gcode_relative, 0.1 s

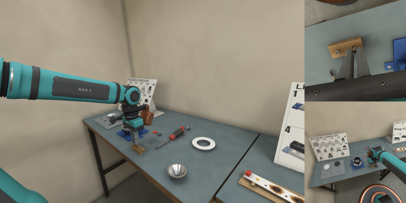R 412 80 41, 0 0 -100, -10 99 0, 8. Camera 175 -485 399, 51 81 -28, 83 -55 -11

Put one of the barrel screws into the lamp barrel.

G91 G1 X4.4 Y8.8 Z3.8 A0.0 B0.0 C-6.7 S0.3
